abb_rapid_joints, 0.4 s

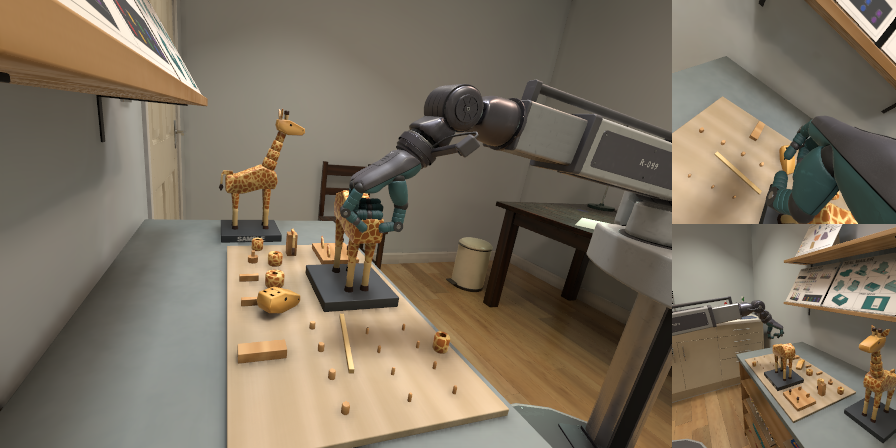R joints -18 98 101 -1 -62 5, 696 230 191, -2 2 -100, 97 25 -1, 5, tips 18 30 104, 18 64 105, 6 36 87, -9 32 78, -19 33 71. Torso joints 609. Camera 732 745 354, 4 -96 -28, -99 -7 10
MoveAbsJ [-18.4,98.2,101.5,-1.2,-61.8,4.7], vmax, fine, tool0;
g_MoveTo 4.8;
Set_thumb [17.8,30.2,104.0];
Set_index [18.3,63.7,104.5];
Set_middle [6.0,36.2,86.6];
Set_ring [-8.7,31.6,78.0];
Set_little [-18.9,32.6,70.8];
Set_torso [608.8];

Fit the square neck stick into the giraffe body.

MoveAbsJ [-20.8,89.9,106.4,-7.0,-53.4,12.9], vmax, fine, tool0;
g_MoveTo 3.2;
Set_thumb [17.8,32.2,103.0];
Set_index [18.3,64.5,104.3];
Set_middle [6.3,35.9,87.3];
Set_ring [-8.7,30.7,78.2];
Set_little [-17.9,32.7,71.1];
